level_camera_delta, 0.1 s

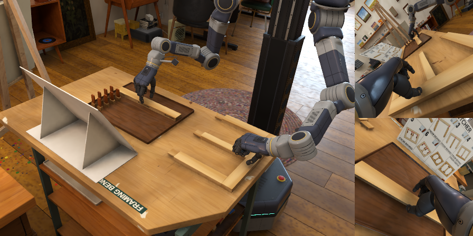R -109 738 1228, 0 100 0, -61 0 -79, 27, tips 15 18 124, 15 76 126, 6 43 74, -10 40 66, -22 39 59. L 249 734 854, -29 93 23, 73 37 -58, 30, tips 15 -16 124, 15 -77 125, 6 -44 74, -10 -40 66, -21 -39 60. Base. Camera 778, 2 56 83, 100 -3 0

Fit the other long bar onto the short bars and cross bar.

R500513500500500500481t500506500i500494500m500500500r500500500l500500500 L501506500501500500509t498509500i500499500m500500500r500499499l500500500 B500500500
